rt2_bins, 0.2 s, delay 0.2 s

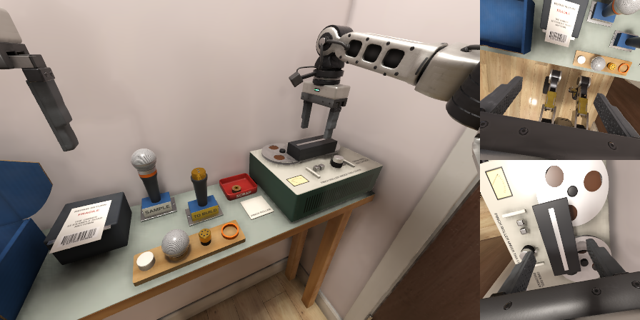R 499 -428 949, 0 0 -100, 100 3 0, 78. L 381 132 1050, 0 0 -100, 0 -100 0, 110. Base. Camera 123 -35 1134, 80 -34 -50, -39 -92 0

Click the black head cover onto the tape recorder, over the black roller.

0 128 128 112 128 128 128 75 128 128 128 128 128 128 0 128 128 128
